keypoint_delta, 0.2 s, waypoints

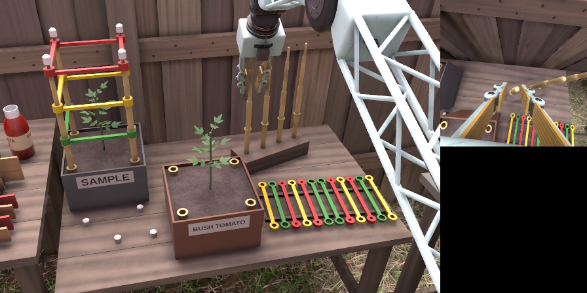R 106 669 1276, -7 93 36, 99 0 17, 40. Base. Camera 1000, 1 58 81, 100 -1 0

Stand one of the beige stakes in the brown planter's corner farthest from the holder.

R500500500538500506462499493 B500500500
